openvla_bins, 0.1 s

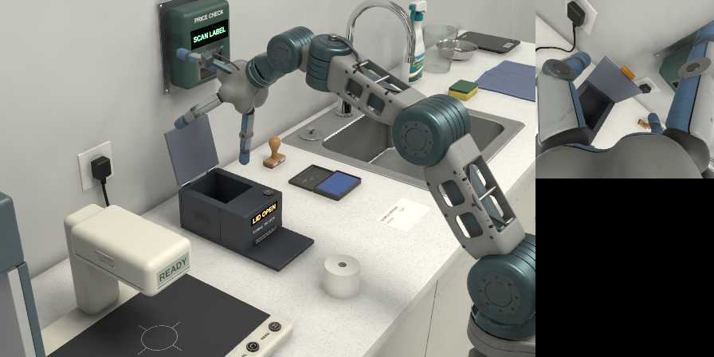R -119 -140 1377, -62 33 71, 59 -39 70, 143, tips 0 -81 157, 123 0 139, 0 81 158, -123 0 139. Camera 819, 1 -87 -49

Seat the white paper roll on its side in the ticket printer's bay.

142 138 122 122 131 121 228 128 128 128 128 128 128 128 128 128 128 128 128
